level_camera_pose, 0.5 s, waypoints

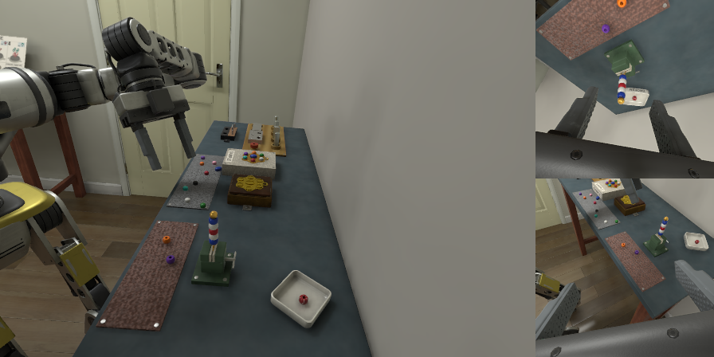R -357 169 214, 48 52 70, 87 -27 -41, 110. L -154 232 471, 39 87 -30, 69 -6 72, 60. Camera 442, 4 48 87, 100 -9 0
R411542304548552570587473459110 L462558368539587470569494572060

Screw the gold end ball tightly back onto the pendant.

L459557370542584467569494572060
